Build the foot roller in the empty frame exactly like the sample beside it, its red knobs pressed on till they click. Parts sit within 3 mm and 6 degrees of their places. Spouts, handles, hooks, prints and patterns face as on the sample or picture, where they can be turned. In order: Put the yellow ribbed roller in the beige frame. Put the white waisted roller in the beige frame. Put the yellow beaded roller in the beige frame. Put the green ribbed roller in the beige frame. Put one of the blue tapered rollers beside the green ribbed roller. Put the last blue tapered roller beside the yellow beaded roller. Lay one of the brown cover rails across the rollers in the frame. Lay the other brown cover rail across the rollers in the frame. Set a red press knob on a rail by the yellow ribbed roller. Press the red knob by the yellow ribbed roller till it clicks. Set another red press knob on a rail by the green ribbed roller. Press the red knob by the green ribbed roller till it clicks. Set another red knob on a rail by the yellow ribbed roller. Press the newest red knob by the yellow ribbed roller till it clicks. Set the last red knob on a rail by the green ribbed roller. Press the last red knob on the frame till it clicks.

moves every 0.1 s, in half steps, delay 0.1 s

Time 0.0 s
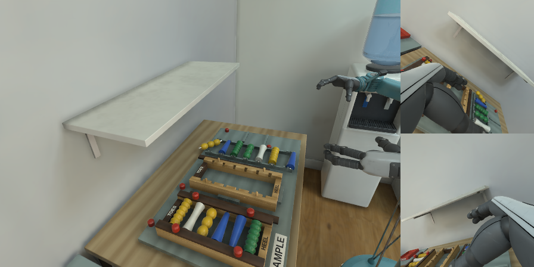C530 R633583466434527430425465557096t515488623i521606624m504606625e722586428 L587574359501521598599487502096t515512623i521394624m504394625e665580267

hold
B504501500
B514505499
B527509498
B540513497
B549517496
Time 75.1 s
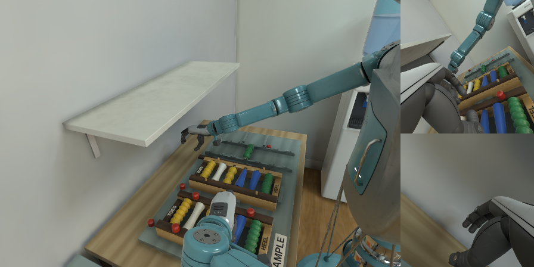C530 R480634459460590518418456537050t515514625i521580626m504580626e590582450 L512610339520590538492541409018t517476606i517430608m506457574e551561255

R503506501
hold
hold
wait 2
R500504500
R500510500
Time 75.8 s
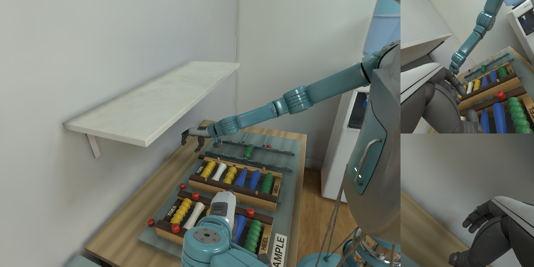C530 R480635459460590518418456537050t515514625i521580626m504580626e589583449 L512610339520590538492541409018t517476606i517430608m506457574e550561255

R500518500
R500522500
R505520496
R511514494
R522506490
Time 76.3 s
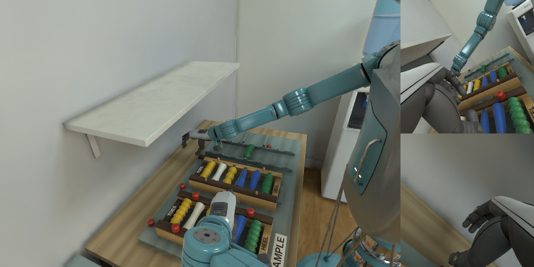C530 R481640459460590518418456537050t515514625i521580626m504580626e589584446 L512610339520590538492541409018t517476606i517430608m506457574e550561255

R535502486e535520541
R550502479
R559500474t501500500
R562500472
R562500472
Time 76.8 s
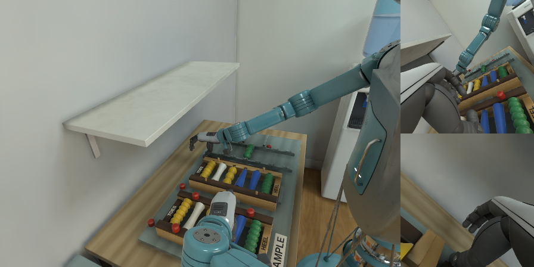C530 R491640455460590519418456537050t515514625i521580626m504580626e599590456 L512610339520590538492541409018t517476606i517430608m506457574e550561255

R562500470
R562500470e543514526
R562502472
R562502472
R562500470
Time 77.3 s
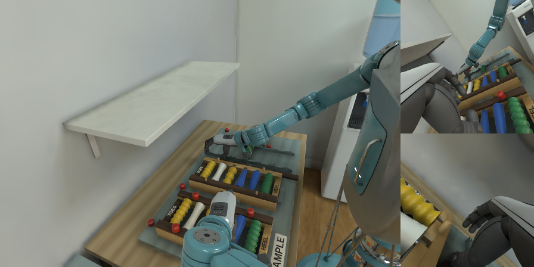C530 R506640448460590518418456537050t515515625i521580626m504580626e612595463 L512610339520590538492541409018t517476606i517430608m506457574e550561255

R562500470
R562502472e536510513
R562502472
R559502474
R553500476t500499500
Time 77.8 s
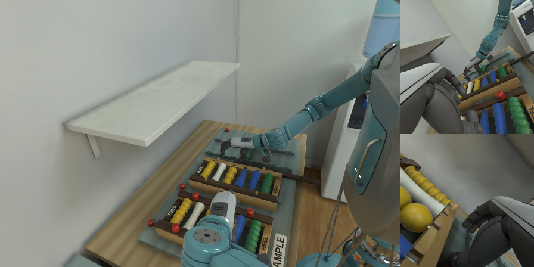C530 R525640439460590518418456537050t515515625i521580626m504580626e622599466 L512610339520590538492541409018t517476606i517430608m506457574e550562255

R540500482
R528500488
R513500494
hold
hold
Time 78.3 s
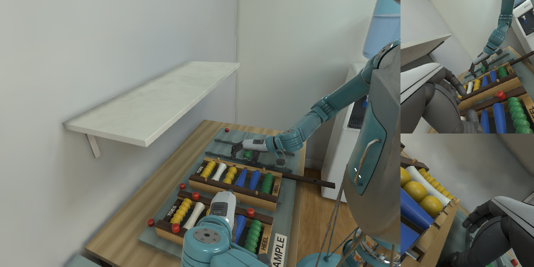C530 R534640435460590518418456537050t515514625i521580626m504580626e628601466 L512610339520590538492541409018t517476606i517430608m506457574e550561255

R498492501 L510502511499500503500t500501500i500499500
R496482501 L523506524498502505500
R495462504498496501500e494480519 L543512545495504510500
R498444507497490499500 L557516563495504516500
R512434517496484499500 L568518574494504519500
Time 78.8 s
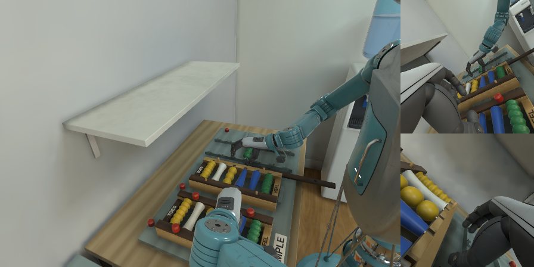C530 R534638435460590518418456537051t515514625i521580626m504580626e628599468 L516611343518591537490539408019t517477606i517429608m506457574e551562255

R528434526494478500500 L572518579493506522500
R548444541492476501500 L574516580493506522500
R562458553491476499500 L574518580493506522500
R573466558491476499500e596408571 L574518580494506521500
R576470561492476501500 L574518580494506521500
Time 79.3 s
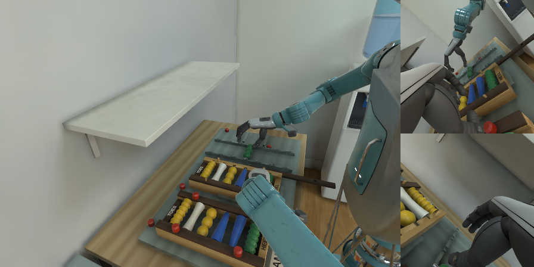C530 R543621443458591505412458523051t515514625i521580626m504580626e640585484 L536617364501596529478529407019t517477606i517429608m506457574e547567261

R576472563492474501500 L574520580493506522500
R575470563491474499500 L572520579493506522500
R571472560493476498500 L570520580493506522500
R562474553494480500500 L570520580493504522500
R547482539494484500500 L572520581493504523500
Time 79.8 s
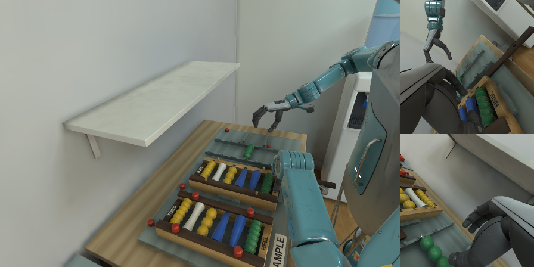C530 R563613458459590489409459505051t515514625i521580626m504580626e667556493 L555622386484596524468518407019t517477606i517429608m506457574e543585281

R532490525496490499500 L572518581493506523500
R515494512 L572520579493506522500
L571522577494506521500e531536616
L563532565496506518500
L547542551496504514500
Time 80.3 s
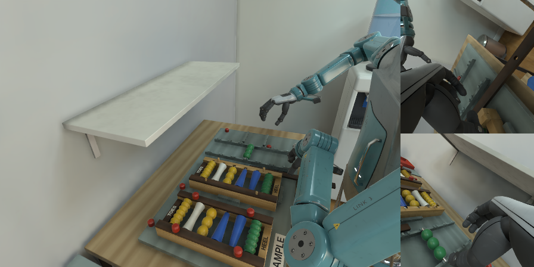C530 R570610464460590483409459500051t515514625i521580626m504580626e674546492 L573628407466592519461505408019t517477606i517429608m506457574e549601313

L529558530496502508500
L513564514499502504500
L503554503
L500536500
L500518500
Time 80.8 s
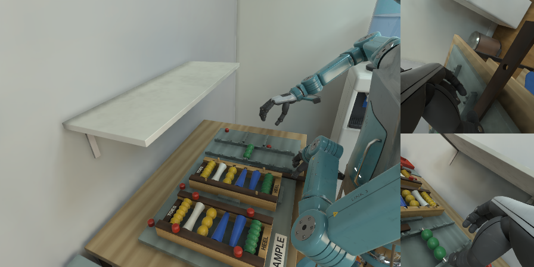C530 R570610464460590483409459500051t515514625i521580626m504580626e674546492 L580642414460590518459500409019t517477606i517429608m506457574e557606320

hold
hold
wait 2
L500502500
L500506500
L500512500
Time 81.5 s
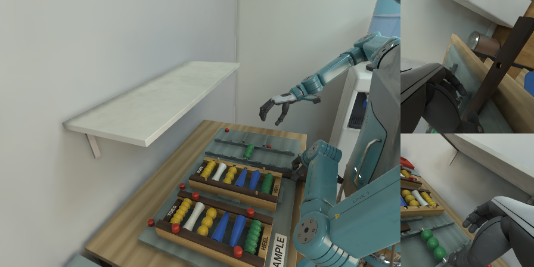C530 R570610464460590483409459500051t515514625i521580626m504580626e674546492 L580644414460590518459500409019t517477606i517429608m506457574e557606320

L500516500
L500516500
L500516500
L500512500
hold
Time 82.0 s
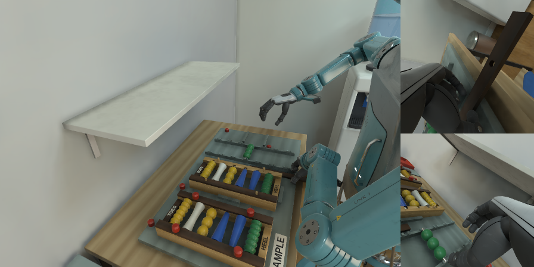C530 R570610464460590483409459500051t515514625i521580626m504580626e674546492 L580647414460590518459500409019t517477606i517429608m506457574e558607319

L500502500
Lt500497500i500503500
Lt500495500i500505500
Li501505500
Li501505500
